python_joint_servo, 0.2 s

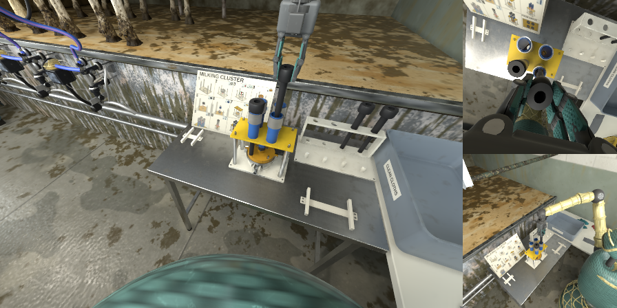R joints 159 21 37 102 -30 -74 56, 646 -94 437, 0 0 -100, -26 -97 0, 35. Torso joints 553. Camera 131 8 623, 70 7 -71, 10 -100 0
arm.servo_j([2.768, 0.363, 0.647, 1.785, -0.527, -1.296, 0.972])
arm.gripper.move(0.035)
torso.move(0.553)

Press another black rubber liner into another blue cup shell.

arm.servo_j([2.752, 0.365, 0.637, 1.819, -0.544, -1.251, 0.985])
arm.gripper.move(0.026)
